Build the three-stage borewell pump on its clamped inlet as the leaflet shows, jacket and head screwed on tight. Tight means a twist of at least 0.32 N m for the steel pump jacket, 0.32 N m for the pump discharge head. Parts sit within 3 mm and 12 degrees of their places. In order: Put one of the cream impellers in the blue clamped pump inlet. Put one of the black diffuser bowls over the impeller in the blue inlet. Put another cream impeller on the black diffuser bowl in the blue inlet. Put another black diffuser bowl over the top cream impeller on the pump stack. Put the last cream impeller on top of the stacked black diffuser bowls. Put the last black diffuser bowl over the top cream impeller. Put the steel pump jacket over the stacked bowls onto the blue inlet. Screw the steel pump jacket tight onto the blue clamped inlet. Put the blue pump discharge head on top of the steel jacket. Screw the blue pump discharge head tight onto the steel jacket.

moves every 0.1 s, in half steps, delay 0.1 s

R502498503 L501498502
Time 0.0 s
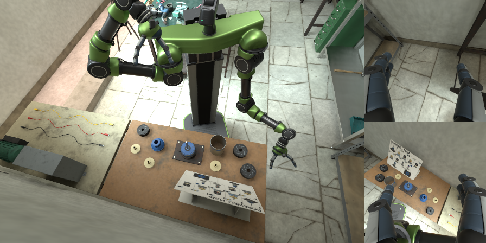C561 R459620381504564423411467469126t500425646i512574647m488574647e383641407 L642812319521564426404529498126t500575645i512426647m488426647e589773424

R501496504 L501496502
R501484504e500486497 L501484502e500486500
R501470504e499470498 L501470502e500468500
R502452503e500452497 L501452502e500452500
R502438503e503442498 L501438502e500446500
R502434503e505438496 L500434503e500446500
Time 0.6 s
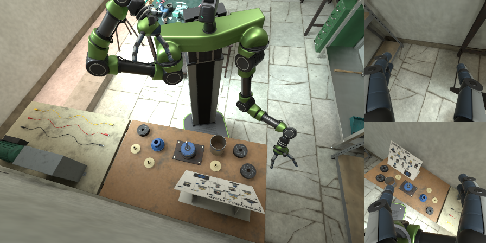C561 R459616381504564423411467468126t500425646i512574647m488574647e384637407 L642808319521564426404529498126t500575645i512426647m488426647e589769424

R500438503e503442498 L501438502e500446500
R500444503e500446497 L501444502e500446500
R500444503e502446499 L501444502e500446500
R502446503e502446499 L501446502e500446500
R502446503e502446499 L500446503e500446500
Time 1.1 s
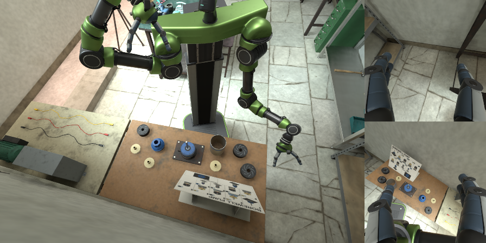C561 R459603381504564423411467469126t500425646i512574647m488574647e384624407 L642795319521564426404529498126t500575645i512426647m488426647e589757424

R502448503e499448498 L500448503e500446500
R501446504e499446498 L501446502e500446500
R501448504e499448498 L500448500e500446500
R501458504e496456498 L500458500e500446500
R502474503 L501474502e500462500
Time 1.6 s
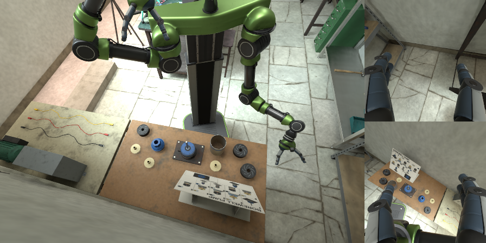C561 R459591381504564423411467468126t500425646i512574647m488574647e384611407 L642782319521564426404529498126t500575645i512426647m488426647e589743424

hold
hold
hold
R499496506504496485500t500501500i500499500m500499500 L503492490504494502500t500498500i500502500m500502500
R496496508511492467500t500510500i500490500m500490500 L508484477509486506500t500490500i500510500m500510500
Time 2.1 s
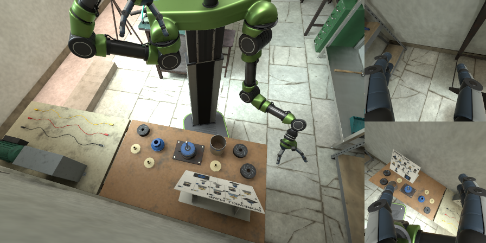C561 R459589381504564423411467469126t500425646i512574647m488574647e383609407 L642780319521564426404529498126t500575645i512426647m488426647e589741424

R489494513520486446500t500512500i500488500m500488500 L512476459515478511500t500488500i500512500m500512500
R484490512528482430500t500511499i500489499m500489499 L515470449519472513500t500496501i500502501m500502501
R475484510536476417500t500510499i500490499m500490499 L516468444522468516500t500485502i500511502m500511502
R467478509541472411500t500511500i500489500m500489500 L517468445520466517500t500498500i500501500m500501500
R456472507546470407500t500512500i500488500m500488500 L519468444518466521500t500486501i500512501m500512501
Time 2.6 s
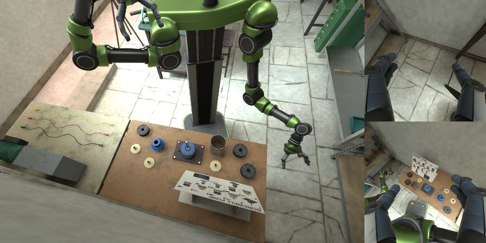C561 R457587383542567439412516456098t500442645i512557646m488557646e379631398 L646776310528575439404522483103t500559647i512439648m488439648e596737413

R445470506549466407500t500512500i500488500m500488500 L520468446515466521500t500504498i500497498m500497498
R431468501552464408500t500512500i500488500m500488500 L518466447514466522500t500495500i500503500m500503500
R420472492553462410500t500512500i500488500m500488500 L518468450512466523500t500507498i500496498m500496498
R407476481554460414500t500512500i500488500m500488500 L519470451510466525500
R402484475552458418500t500512500i500488500m500488500 L517472453508468524500i500497499m500497499
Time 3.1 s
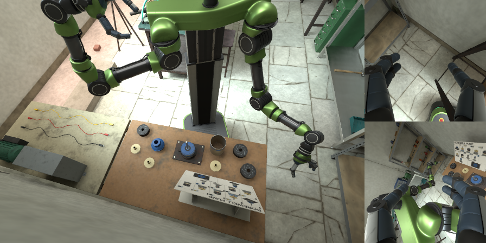C561 R446581384587541473451576457065t500458646i512540647m488540647e380656388 L649770299528584454408511463098t500557647i512442648m488442648e601732402

R410490472544464431500t500501500i500499500m500499500 L516478461505474521500
R425496475534470445500t500509498i500493499m500493499 L512482472503480515500
R455498486521482467500t500504500i500496500m500496500 L508490487501488509500
Rt500505500i500495500m500495500
Rt500506499i500495499m500495499
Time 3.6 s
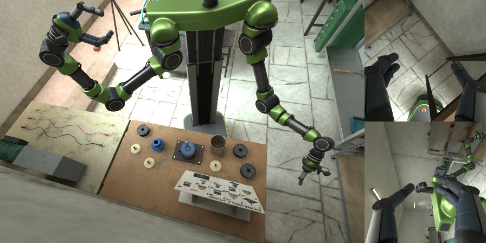C561 R429578378600498504502598479041t500471645i512529646m488529646e389680382 L652766291524590463415500447106t500562645i512439647m488439647e606726393

R501498504t500518495i500486497m500486497
R502498503500500500500t500503500i500497500m500497500 L503498500
Rt500494502i500503501m500503501
B497499497
Ri500504501m500504501 B488497488
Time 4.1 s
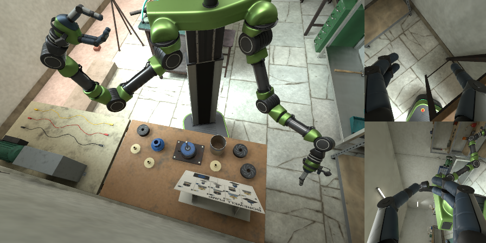C561 R428578378600496505505598480031t500476645i512524646m488524646e389681383 L652766291523590463416500446106t500562645i512439647m488439647e606726393

B475494476
B461491464
L495488514 B450488455
B443487447
B439487443
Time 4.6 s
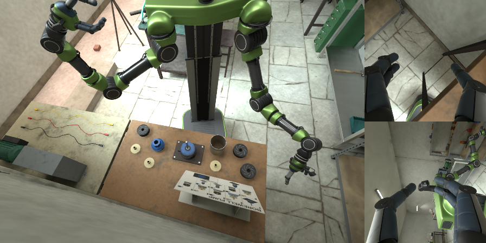C561 R417578402600497495502598480037t500472645i512526647m488526647e377680411 L631766293519590461411500455106t500562645i512439647m488439647e595726400

B439487442
B442487445
B448489451
B457491459
B468493469
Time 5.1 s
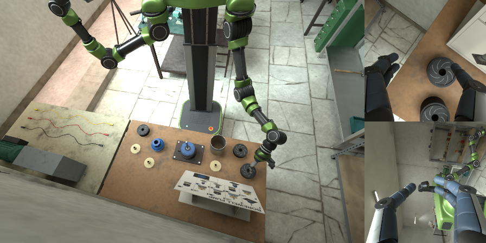C561 R399578456597496475498598480037t500472645i512526647m488526647e363681470 L587765306511590458403500474106t500562645i512439647m488439647e574726416

B481495481
hold
hold
hold
hold
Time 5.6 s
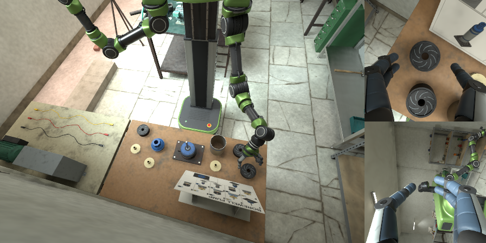C561 R396578472595496468497598480037t500472645i512526647m488526647e362681488 L575766310509590457402500480106t500562645i512439647m488439647e569726421

hold
hold
hold
hold
hold
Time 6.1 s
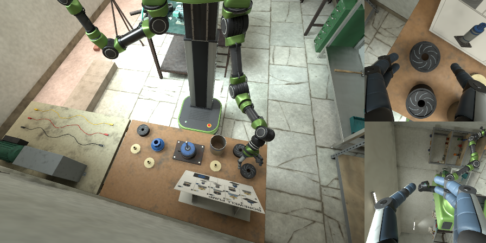C561 R396578472595496469497598480037t500472645i512526647m488526647e362681489 L575765310509590457402500480106t500562645i512439647m488439647e569726421

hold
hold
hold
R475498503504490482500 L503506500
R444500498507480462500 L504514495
